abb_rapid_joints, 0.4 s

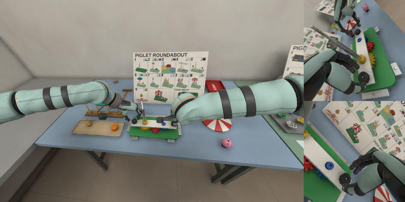R joints 117 43 -99 109 82 -78 119, 547 -6 70, 0 0 -100, 99 10 0, 33, tips 12 17 104, 20 62 105, 5 62 105. L joints 89 80 -76 111 115 -50 -2, 533 185 71, 0 0 -100, -47 88 0, 32, tips 12 -17 105, 20 -61 105, 5 -62 105. Torso joints 137. Base. Head 11 26. Camera 230 19 470, 73 17 -67, 18 -98 -5
T_ROB_R: MoveAbsJ [117.4,42.5,-98.7,108.6,82.0,-77.7,119.1], vmax, fine, tool0;
T_ROB_R: g_MoveTo 32.7;
T_ROB_R: Set_thumb [12.2,16.6,104.3];
T_ROB_R: Set_index [20.5,62.3,105.2];
T_ROB_R: Set_middle [5.5,61.5,104.9];
T_ROB_L: MoveAbsJ [88.8,79.7,-75.8,110.9,115.3,-50.2,-2.1], vmax, fine, tool0;
T_ROB_L: g_MoveTo 31.9;
T_ROB_L: Set_thumb [12.2,-17.0,104.7];
T_ROB_L: Set_index [20.4,-61.4,105.5];
T_ROB_L: Set_middle [5.0,-61.6,105.4];
Set_torso [137.3];
Set_base [0.0,0.0,0.0];
Set_head [10.9,26.2];

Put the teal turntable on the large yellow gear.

T_ROB_R: MoveAbsJ [115.6,55.1,-97.8,112.2,80.2,-74.5,116.5], vmax, fine, tool0;
T_ROB_R: g_MoveTo 33.0;
T_ROB_R: Set_thumb [11.5,16.4,104.6];
T_ROB_R: Set_index [20.7,62.9,104.9];
T_ROB_R: Set_middle [5.5,61.6,104.9];
T_ROB_L: MoveAbsJ [90.7,84.2,-75.4,108.0,117.3,-51.3,6.5], vmax, fine, tool0;
T_ROB_L: Set_thumb [12.5,-16.7,104.7];
T_ROB_L: Set_index [20.4,-62.0,105.4];
T_ROB_L: Set_middle [5.0,-62.2,105.5];
